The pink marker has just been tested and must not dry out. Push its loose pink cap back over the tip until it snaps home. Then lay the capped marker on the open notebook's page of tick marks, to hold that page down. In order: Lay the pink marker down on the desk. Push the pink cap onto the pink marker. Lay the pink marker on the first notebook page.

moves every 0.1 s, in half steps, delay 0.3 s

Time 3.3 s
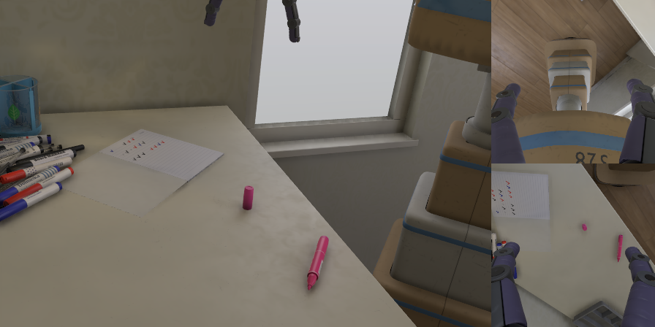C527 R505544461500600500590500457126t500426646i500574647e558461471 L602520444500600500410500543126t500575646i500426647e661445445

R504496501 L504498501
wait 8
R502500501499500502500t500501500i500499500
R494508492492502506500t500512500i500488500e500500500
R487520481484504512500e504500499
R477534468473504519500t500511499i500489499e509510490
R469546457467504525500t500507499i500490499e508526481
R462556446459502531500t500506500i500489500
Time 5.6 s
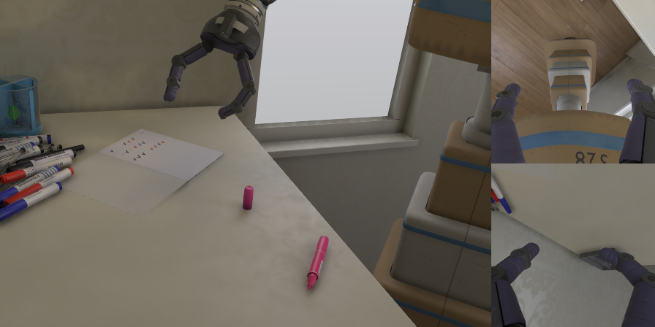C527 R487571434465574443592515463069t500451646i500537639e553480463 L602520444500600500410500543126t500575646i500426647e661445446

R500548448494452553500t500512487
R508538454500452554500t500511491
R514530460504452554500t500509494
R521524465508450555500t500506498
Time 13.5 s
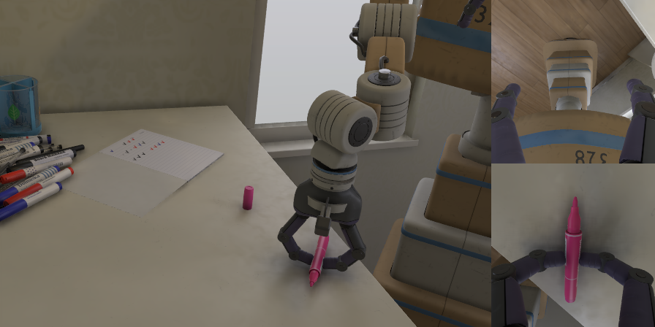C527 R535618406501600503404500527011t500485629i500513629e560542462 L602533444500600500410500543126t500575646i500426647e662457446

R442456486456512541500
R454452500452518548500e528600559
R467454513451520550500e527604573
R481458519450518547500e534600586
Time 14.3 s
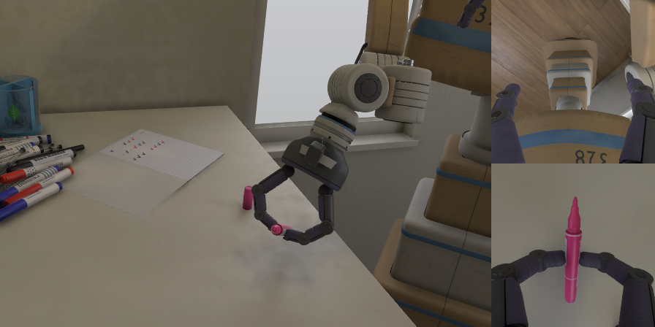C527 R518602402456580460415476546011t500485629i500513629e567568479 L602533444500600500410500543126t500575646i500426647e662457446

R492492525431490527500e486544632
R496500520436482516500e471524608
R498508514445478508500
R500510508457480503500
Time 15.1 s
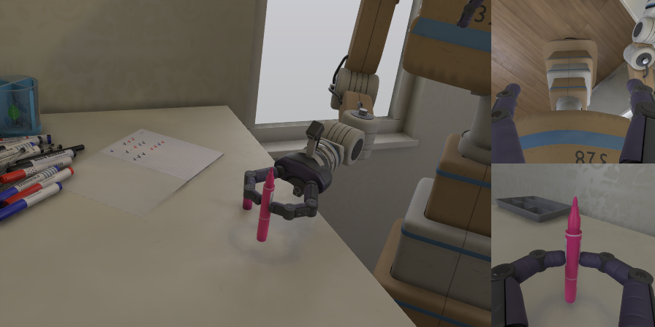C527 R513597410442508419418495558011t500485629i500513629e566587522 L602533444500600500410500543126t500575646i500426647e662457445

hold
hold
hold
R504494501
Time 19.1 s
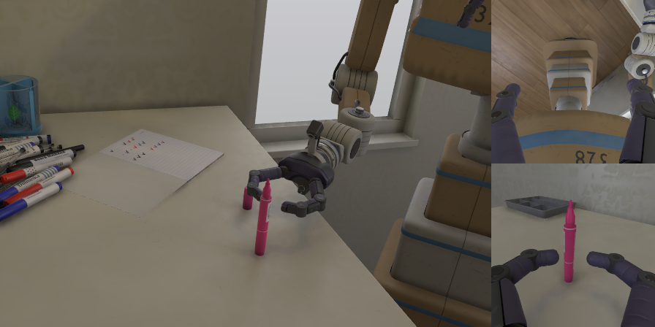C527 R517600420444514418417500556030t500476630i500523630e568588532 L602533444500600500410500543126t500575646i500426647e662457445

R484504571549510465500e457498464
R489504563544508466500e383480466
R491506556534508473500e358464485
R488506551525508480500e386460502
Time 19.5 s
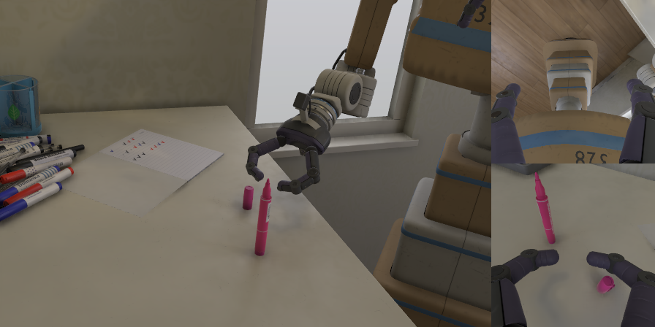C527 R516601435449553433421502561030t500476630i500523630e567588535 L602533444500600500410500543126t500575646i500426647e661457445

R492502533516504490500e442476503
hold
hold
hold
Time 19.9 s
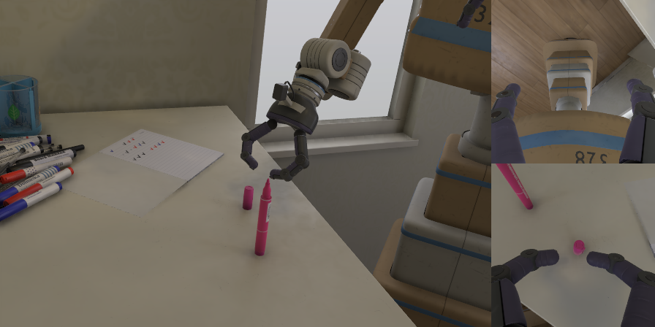C527 R514603448459576451424501565030t500476630i500523630e545582533 L602533444500600500410500543126t500575646i500426647e662457445

R498512493
R493524489
R493528487501502503500
R492528487
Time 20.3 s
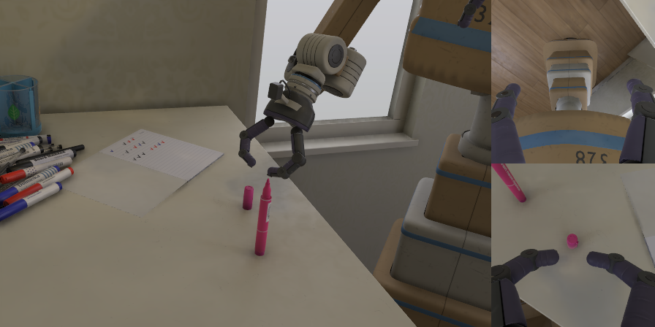C527 R514603450460579453425500566030t500476630i500523630e542581533 L602533444500600500410500543126t500575646i500426647e662457445

R489524488
R490522491
R491518489
R493516489
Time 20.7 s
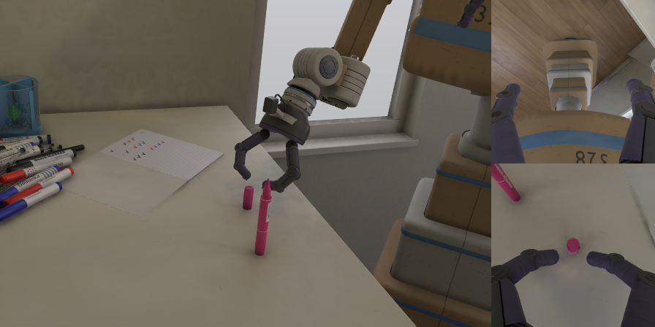C527 R511609447459579454425500566030t500476630i500523630e559587526 L602533444500600500410500543126t500575646i500426647e662457445

R497510495
hold
hold
hold
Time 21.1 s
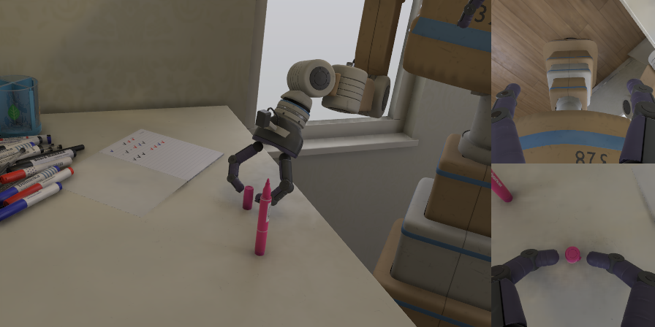C527 R509614444459579454425500566030t500476630i500523630e573587518 L602533444500600500410500543126t500575646i500426647e662457445

R503496499t500505500i500496501
R501498496
Rt500505500i500495500
Rt500503500i500495500
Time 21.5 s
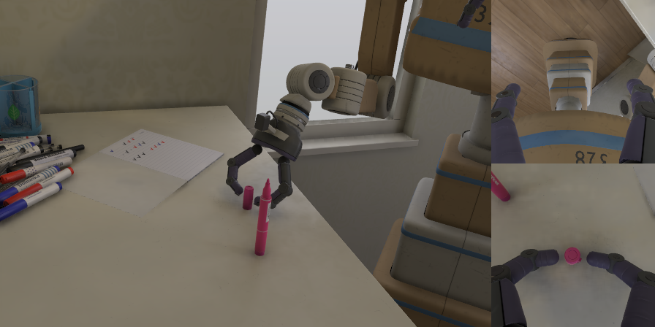C527 R509615444459579454425499566030t500476630i500523630e574587518 L602533444500600500410500543126t500575646i500426647e662457445

Rt500502500i500495500
Rt500502500i500495500
Rt500503500i500495500
Rt500504500i500495500
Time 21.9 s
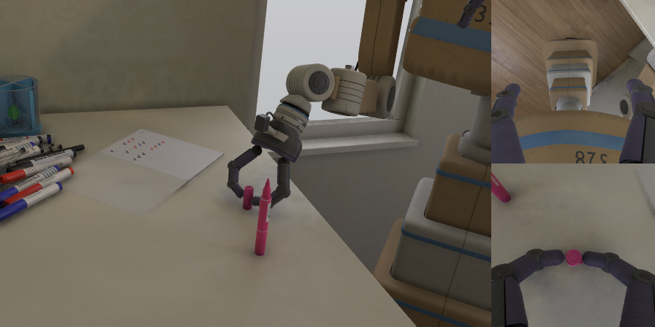C527 R509615444459579454425499566018t500482630i500517631e574587517 L602533444500600500410500543126t500575646i500426647e662457445

Rt500500498i500498498
Rt500502497i500495496
R502496501t500504496i500492494
Rt500504498i500493496
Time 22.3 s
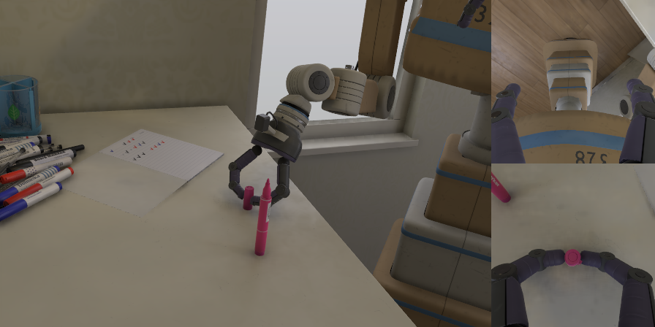C527 R509615444459579454425499566013t500484631i500514632e574587517 L602533444500600500410500543126t500575646i500426647e662457445

Rt500505498i500493497
hold
R502492501
R503480499
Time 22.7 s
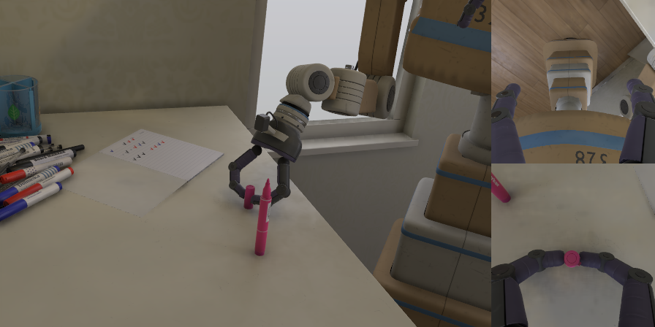C527 R509615444459579454425499566012t500484629i500512629e574587517 L602533444500600500410500543126t500575646i500426647e662457445

R504462495
R504438489500498500500
R504420489500494500500
R504406489501490498500
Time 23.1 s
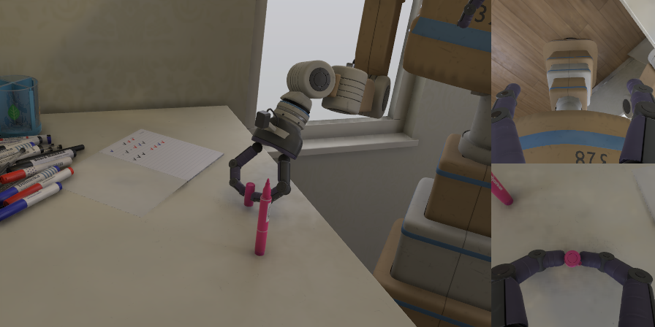C527 R509613443458578454425499566012t500484629i500513630e572587518 L602533444500600500410500543126t500575646i500426647e662457445

R505400489501488496500
R507392483501486498500
R508394473499484497500
R510406455499482497500
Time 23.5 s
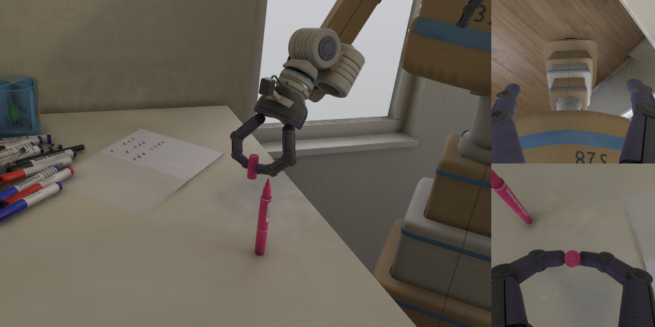C527 R509596441461578452422499563012t500484629i500513630e541580522 L602533444500600500410500543126t500575646i500426647e662457445

R512424435498482499500
R513450416498484499500
R515476410498486499500
R515496417498488499500
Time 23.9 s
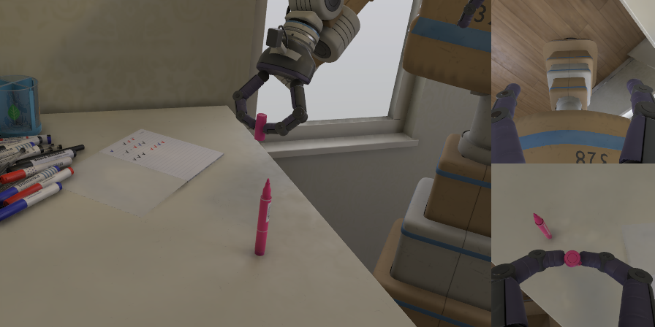C527 R510577433467579448415500553012t500484629i500513630e530571513 L602533444500600500410500543126t500575646i500426647e662457445

R514510435497492501500
R507524463497496501500
R504530487497498501500
R502522501
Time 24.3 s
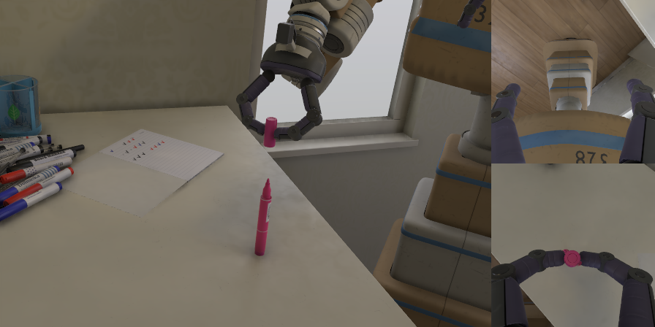C527 R513573415473579444411501545012t500484629i500513630e537568494 L602533444500600500410500543126t500575646i500426647e662457445

hold
R504498501
hold
R502498501
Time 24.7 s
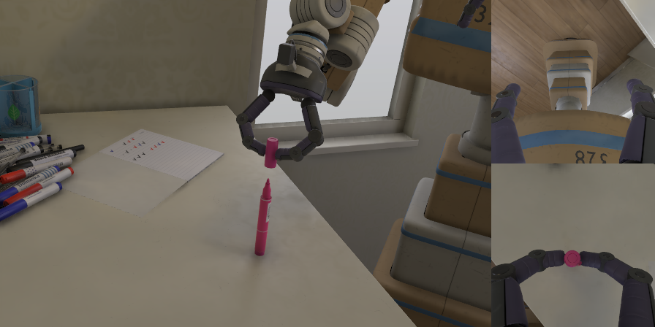C527 R513578412474578443410501543012t500484629i500513630e545571491 L602533444500600500410500543126t500575646i500426647e662457445

R502506501
R503514499
R505518497
R503518499498500499500
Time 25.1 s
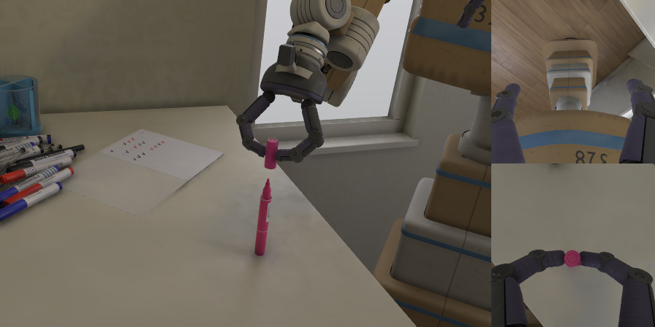C527 R513579411474578443410501544012t500484629i500513630e545571491 L602533444500600500410500543126t500575646i500426647e662457445

R502518501
R504518501500500500500
R504518501
R504518501
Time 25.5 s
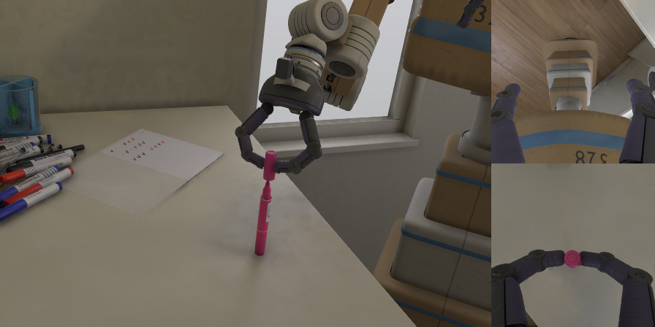C527 R513583411474578442410502543012t500484629i500513630e550573490 L602533444500600500410500543126t500575646i500426647e662457445

R502518501
R502514501
R504508501
hold
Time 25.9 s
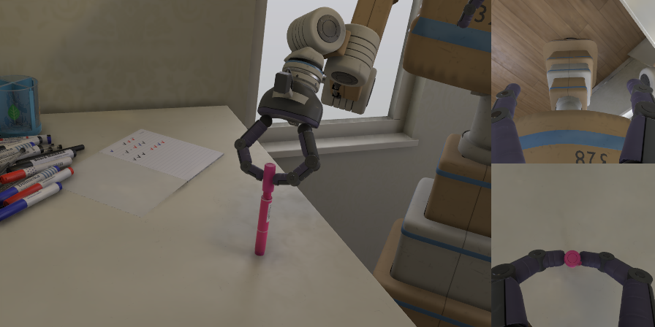C527 R513588411474578443410502543012t500484629i500513630e555575490 L602533444500600500410500543126t500575646i500426647e662457445

hold
hold
hold
hold
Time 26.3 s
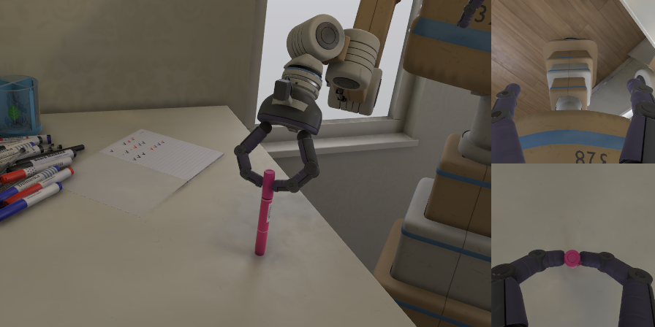C527 R513590411474578443410502543012t500484629i500513630e558575490 L602533444500600500410500543126t500575646i500426647e662457445

R503496503
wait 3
Rt500502499i500496498
Rt500500501i500499500
Rt500498500i500502500
Rt500496500i500504500
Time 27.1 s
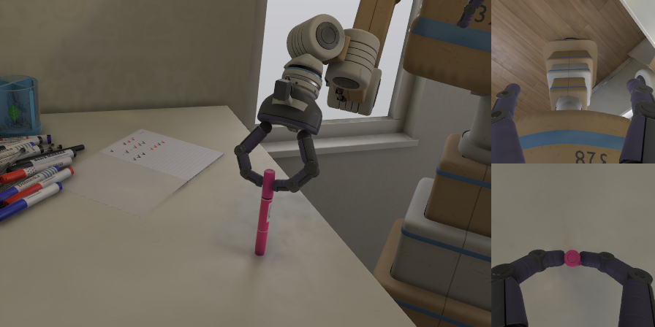C527 R513590411474578443410502543012t500484629i500513630e558575490 L602533444500600500410500543126t500575646i500426647e662457445

Rt500492501i500509500
Rt500493500i500509500
Rt500497500
hold
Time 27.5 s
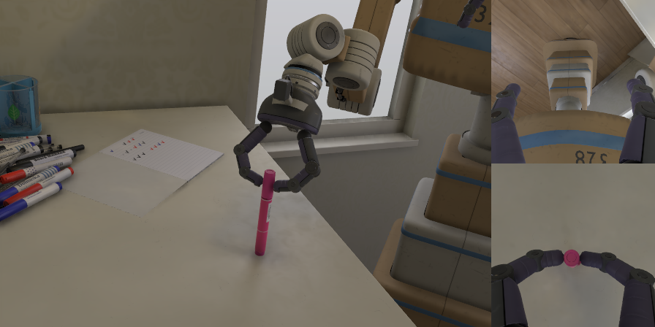C527 R513590411474578443410502543018t500481630i500515630e558575490 L602533444500600500410500543126t500575646i500426647e662457445

Ri500501500
hold
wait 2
R504500501503500499500
R503508503505500497500
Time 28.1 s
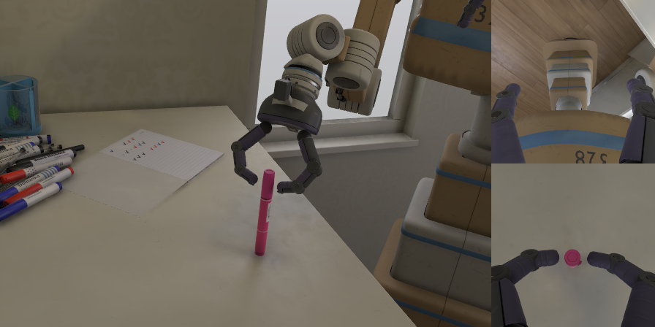C527 R513590411474578443410502543030t500477630i500523630e558575490 L602533444500600500410500543126t500575646i500426647e662457445

R504510501510502495500
R504508501513502492500
R502506501515502492500
R504506501516502490500
R504504501516504490500
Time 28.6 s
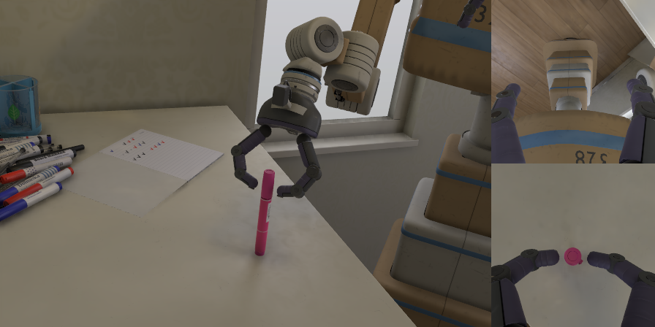C527 R514592411476581446410502544030t500477630i500523630e556575490 L602533444500600500410500543126t500575646i500426647e662457445

R502502501518504491500
R502502501518502491500
R502502501516502490500
R502502501515504492500
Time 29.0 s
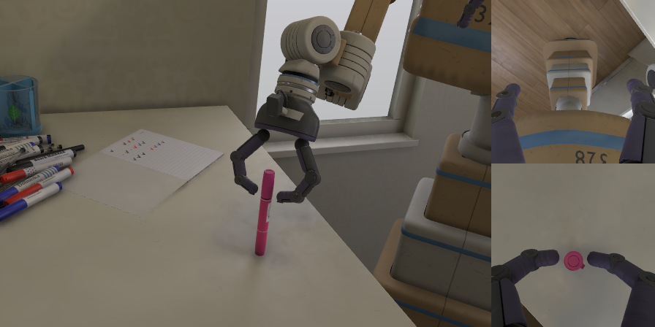C527 R514594411480588456411503546030t500477630i500523630e551571487 L602533444500600500410500543126t500575646i500426647e662457445

R502502501515504492500
R502502501517504493500
R504502501517502493500
R504502501515502492500
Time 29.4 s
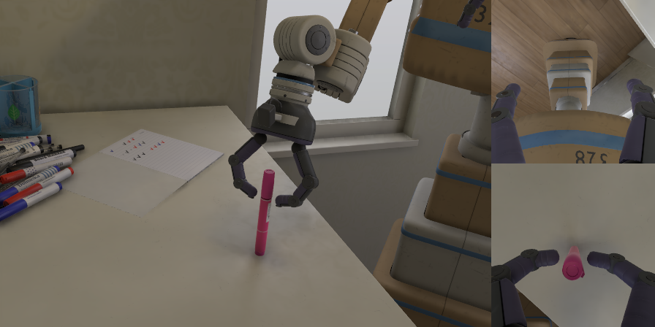C527 R514596411485593467413503549030t500477630i500523630e547565482 L602533444500600500410500543126t500575646i500426647e662457445

R502504501516504490500
R502504501515504492500
R504504501517504493500
R501504503517504493500
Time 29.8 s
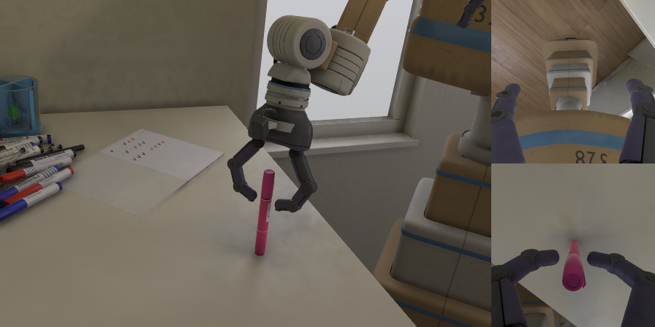C527 R514597411490597479414502551030t500477630i500523630e546560477 L602533444500600500410500543126t500575646i500426647e662457445

R502504501517504493500
R506510502513502493500
R505518504509502497500
R505522506505500497500
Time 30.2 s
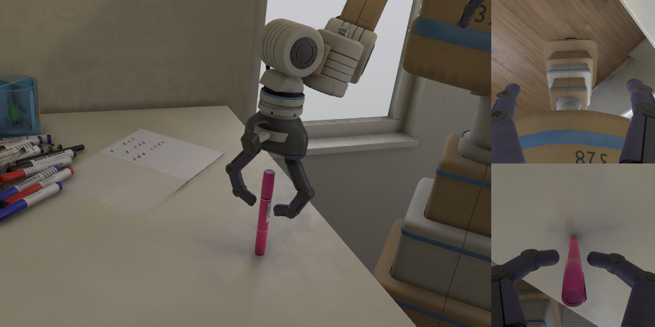C527 R514599412496600492416501554030t500477630i500523630e547552472 L602533444500600500410500543126t500575646i500426647e662457446

R505518504503500499500
R503512503
R501508503
R503508503
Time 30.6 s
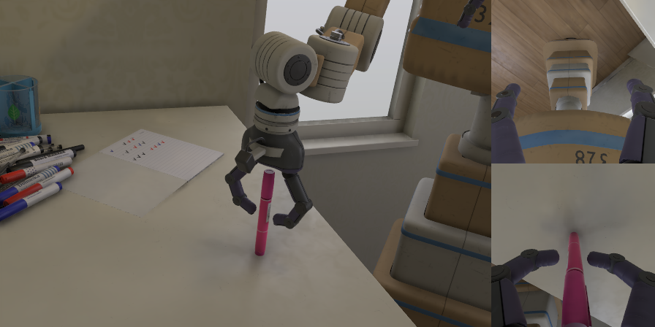C527 R514604412500600500416500555030t500477630i500523630e548547468 L602533444500600500410500543126t500575646i500426647e662457446

R503510503
R503514505
R505520506
R505524506
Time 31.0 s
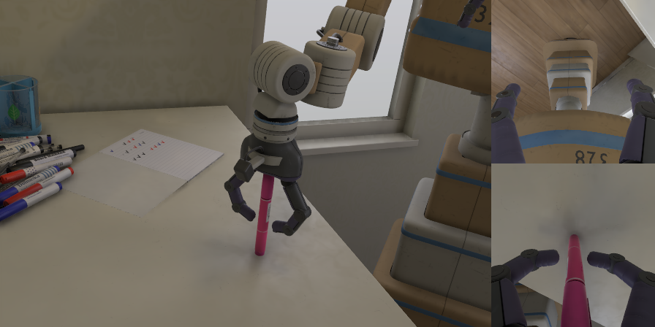C527 R514606412500600500417500555030t500477630i500523630e548547468 L602533444500600500410500543126t500575646i500426647e662457446

R502528507
R504530508
hold
hold
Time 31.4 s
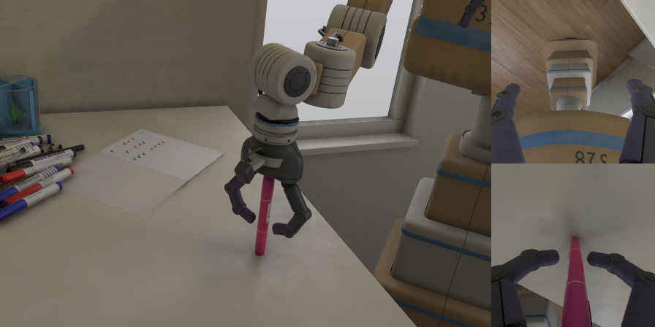C527 R514607411500600499417500555030t500477630i500523630e548546467 L602533444500600500410500543126t500575646i500426647e661457445

R503530511
hold
R503532511 L499498502
R503536511
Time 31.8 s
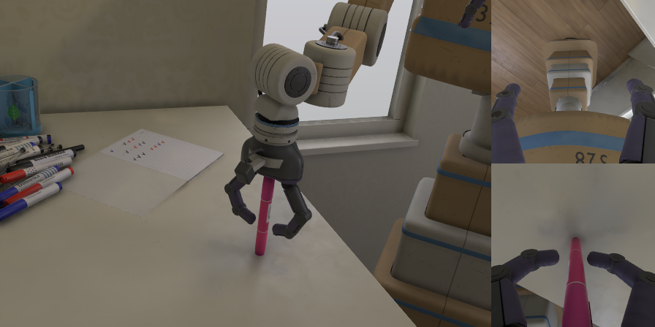C527 R514607411500600499416500555030t500477630i500523630e548545467 L603533444500600500410500543126t500575646i500426647e661457445

R503538511
hold
hold
hold
R505518512
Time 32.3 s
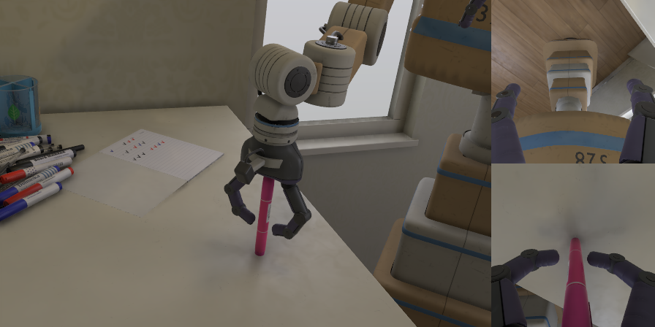C527 R514607411499600499417500555030t500477630i500523630e548545467 L603533444500600500410500543126t500575646i500426647e661457445

R505500512
R501488509
R502480507499500502500
R504480508491502510500
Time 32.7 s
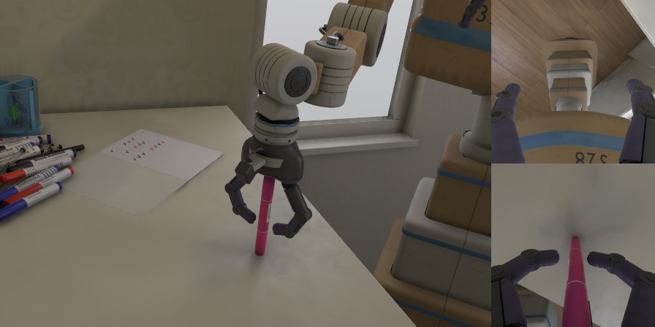C527 R515606411500600500416500555030t500477630i500523630e548545467 L602533444500600500410500543126t500575646i500426647e661458445

R505486506482506517500
R503494505474508523500
R501496503471508527500
R503496503467508532500
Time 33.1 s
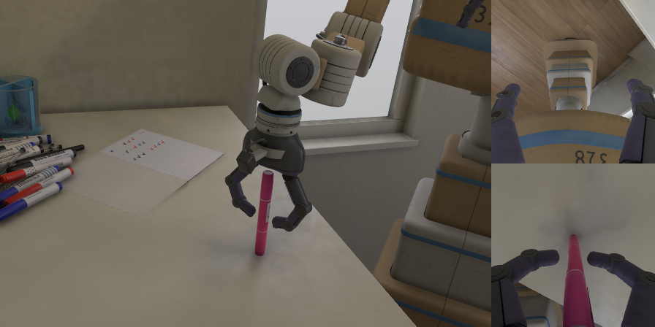C527 R514604412496600496417499556030t500477630i500523630e548550469 L602533444500600500410500543126t500575646i500426647e662457446

R504496501465508533500
R504496501460510536500
R503496503459510538500
R503496503459510538500
